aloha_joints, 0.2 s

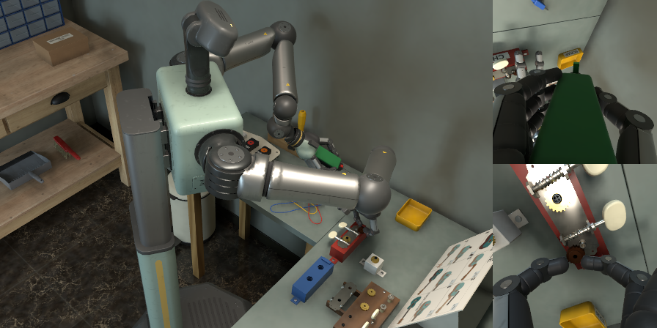R joints 84 25 -106 83 -71 -3 48, 558 -141 62, 0 1 -100, -17 99 1, 13, tips 0 -16 129, 23 103 129, 0 15 131, -23 103 129. L joints 97 22 -115 134 -71 -63 51, 504 44 214, 76 -23 -60, 60 60 53, 36, tips 0 27 144, 23 -24 146, 0 -27 146, -23 -24 146. Torso joints 795. Base. Camera -156 -1132 1346, 22 72 -66, 96 -28 2
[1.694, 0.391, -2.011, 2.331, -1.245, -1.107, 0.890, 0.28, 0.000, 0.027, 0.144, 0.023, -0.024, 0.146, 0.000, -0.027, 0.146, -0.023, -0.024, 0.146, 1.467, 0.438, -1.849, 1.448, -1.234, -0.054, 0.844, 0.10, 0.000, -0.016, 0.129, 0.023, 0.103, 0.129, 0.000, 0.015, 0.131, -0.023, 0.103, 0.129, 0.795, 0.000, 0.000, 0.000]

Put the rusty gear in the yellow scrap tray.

[1.696, 0.391, -2.010, 2.333, -1.248, -1.104, 0.892, 0.17, 0.000, -0.005, 0.131, 0.023, -0.007, 0.141, 0.000, -0.008, 0.140, -0.023, -0.007, 0.141, 1.457, 0.436, -1.852, 1.439, -1.224, -0.061, 0.837, 0.10, 0.000, -0.016, 0.129, 0.023, 0.102, 0.129, 0.000, 0.015, 0.131, -0.023, 0.102, 0.129, 0.795, 0.000, 0.000, 0.000]
